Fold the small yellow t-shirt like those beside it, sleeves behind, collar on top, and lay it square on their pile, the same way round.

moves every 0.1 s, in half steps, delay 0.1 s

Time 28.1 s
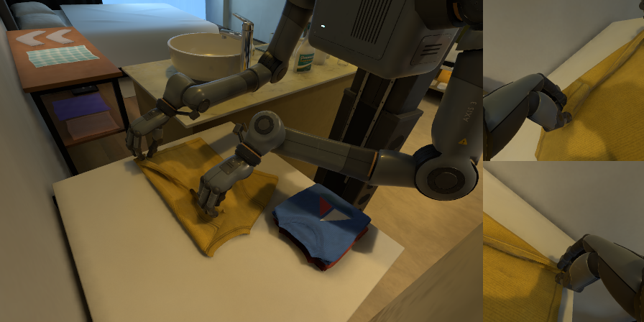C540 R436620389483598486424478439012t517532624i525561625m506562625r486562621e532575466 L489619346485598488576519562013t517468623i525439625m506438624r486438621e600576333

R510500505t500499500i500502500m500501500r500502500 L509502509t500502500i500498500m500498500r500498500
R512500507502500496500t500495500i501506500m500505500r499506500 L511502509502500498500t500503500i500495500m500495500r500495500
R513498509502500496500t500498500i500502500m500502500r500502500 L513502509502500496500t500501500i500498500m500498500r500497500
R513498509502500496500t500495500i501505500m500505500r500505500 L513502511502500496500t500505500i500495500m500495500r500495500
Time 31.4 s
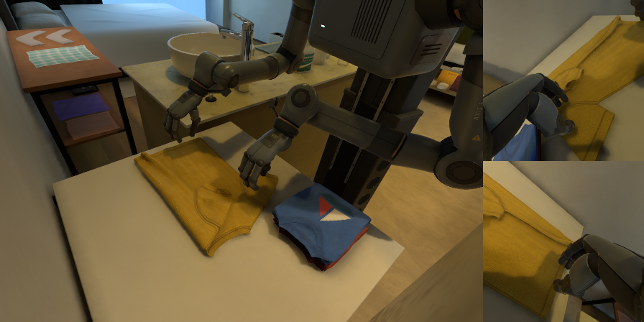C540 R463614409498600499422498437032t516523624i526571625m506571625r485572621e548572483 L517613367498600499578502563039t516481624i526426625m506425624r485425621e616575341

R525506522502500498500 L527506520
R523510519 L525510522502500498500
R519510515502500498500 L523512519
R517512513 L519512515
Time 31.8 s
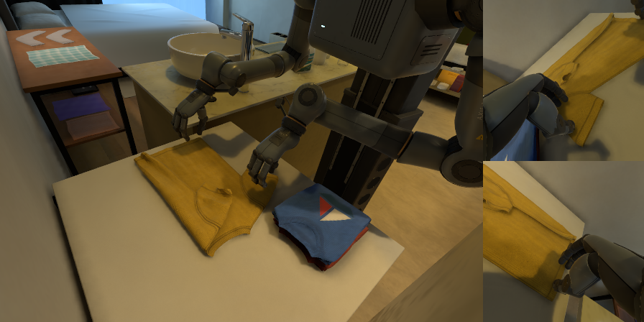C540 R469616413499600500422499437032t516522624i526571625m506571625r485572621e555570487 L523615372499600500578501563039t516481624i526425625m506425624r485425621e621574342

R513510511 L513510509
R508506506 L508508504
R504502502 L504504502500500498500
R500502500500500498500
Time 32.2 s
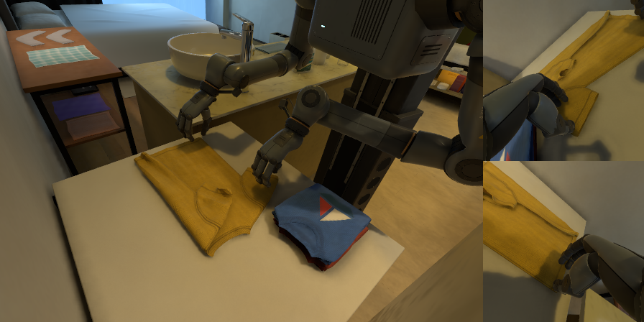C540 R471618415500600500422500437032t516522624i526571625m506571625r485572621e557570488 L525617373500600500578500563039t516481624i526425625m506425624r485425621e622574342

R500500500 L500500500
hold
R500500500
R500504500 L500504500
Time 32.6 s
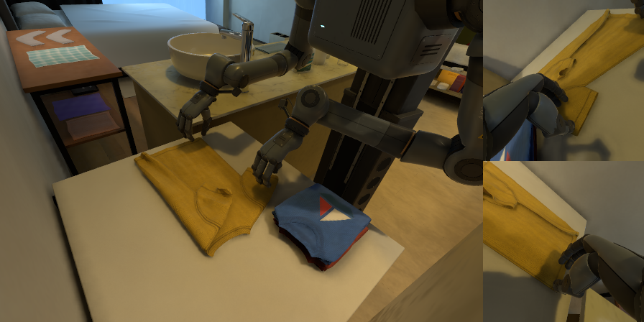C540 R471618415500600500422500437032t516522624i526571625m506571625r485572621e557570488 L525617373500600500578500563039t516481624i526425625m506425624r485425621e622574343

R500506500500500502500 L500508500
R500510500 L500510500
R500512500 L500510500500500502500
R500512500498500502500 L500512498
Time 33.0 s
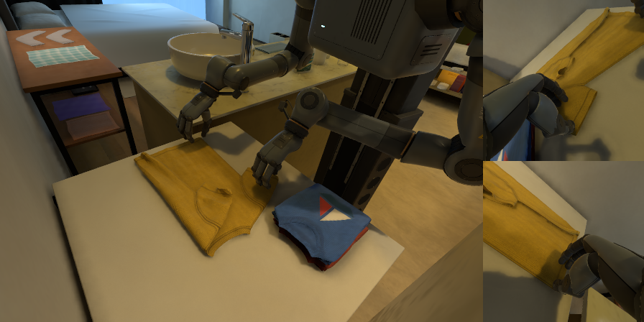C540 R471619415500600500422500437032t516522624i526571625m506571625r485572621e557570488 L525618373500600500578500563039t516481624i526425625m506425624r485425621e622574342

R500512500 L500514498
R500510500 L500512500
R500508500 L500508500
hold
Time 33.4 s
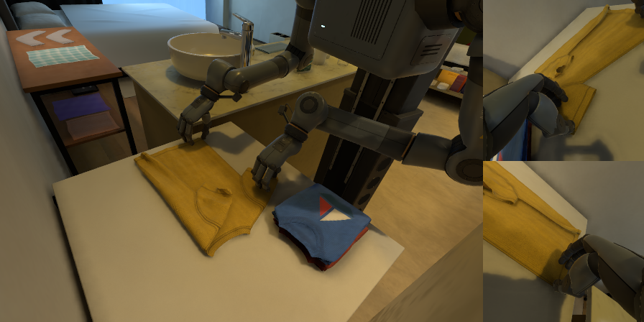C540 R471622415499600499422498437032t516522624i526571625m506571625r485572621e558570488 L525621373499600500578501563039t516481624i526425625m506425624r485425621e623574342

hold
L500500500
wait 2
R500504500 L500502500
R500506500 L500506500
R500506500 L500508500
